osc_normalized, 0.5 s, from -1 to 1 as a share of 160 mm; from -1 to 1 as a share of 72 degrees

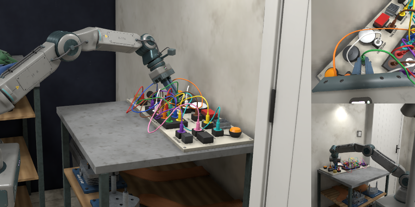R 751 265 55, 48 -34 -81, -58 -82 0, 10. Base. Camera 314 -1588 606, 18 94 -29, 98 -19 2

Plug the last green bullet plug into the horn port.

[-0.003, 0.004, -0.067, 0.002, 0.001, 0.001, 0.99, 0.000, 0.000, 0.000]
